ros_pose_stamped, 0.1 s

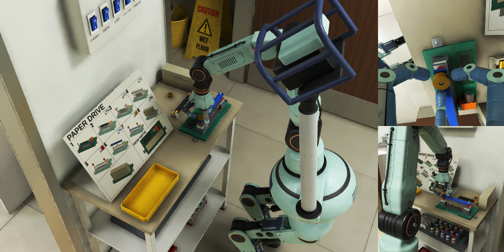R 356 4 83, 0 0 -100, 62 -79 0, 37, tips 0 -27 132, 23 13 132, -23 13 132. Base. Camera -7 1120 1272, 24 -65 -72, -94 -34 0
pose: {position: {x: 0.3560, y: 0.0039, z: 0.0834}, orientation: {x: 0.945, y: 0.326, z: -0.003, w: 0.000}}
gripper: {position: 0.0368}
thumb: {thumb_x: 0.0000, thumb_y: -0.0269, thumb_z: 0.1320}
index: {index_x: 0.0226, index_y: 0.0130, index_z: 0.1323}
middle: {middle_x: -0.0229, middle_y: 0.0130, middle_z: 0.1324}
base: {forward: 0.0000, left: 0.0000, turn_left: 0.000}

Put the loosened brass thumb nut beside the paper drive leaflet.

pose: {position: {x: 0.3560, y: 0.0039, z: 0.0833}, orientation: {x: 0.945, y: 0.327, z: -0.002, w: 0.000}}
gripper: {position: 0.0247}
thumb: {thumb_x: 0.0000, thumb_y: -0.0219, thumb_z: 0.1320}
index: {index_x: 0.0186, index_y: 0.0110, index_z: 0.1323}
middle: {middle_x: -0.0139, middle_y: 0.0080, middle_z: 0.1324}
